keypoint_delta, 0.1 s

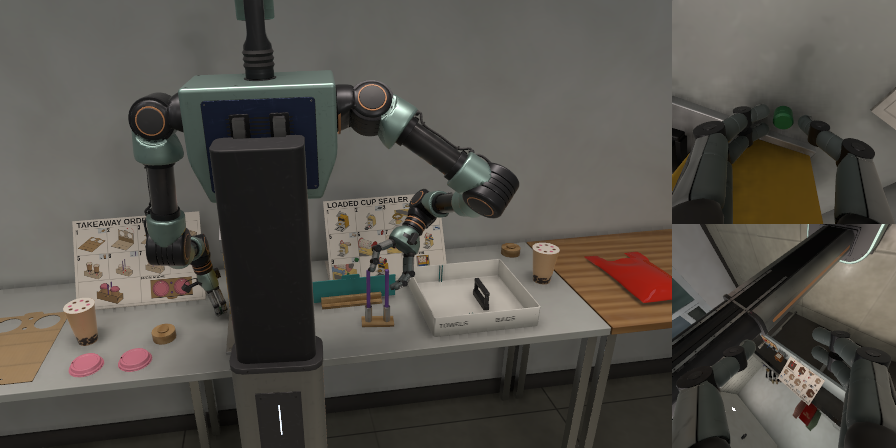R 105 728 1253, -53 58 -62, 75 67 -1, 63, tips 0 -41 145, 12 39 147, -12 40 147. L -415 976 1510, 16 98 9, -51 0 86, 32, tips 0 25 145, 12 -24 146, -12 -24 146. Base. Camera 1760, -1 42 91, 100 3 0

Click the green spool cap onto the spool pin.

R500500499496496501502502501t500500500i500501500m500501500 L501505500498501503503501496t500501500i500499500m500499500 B500500500
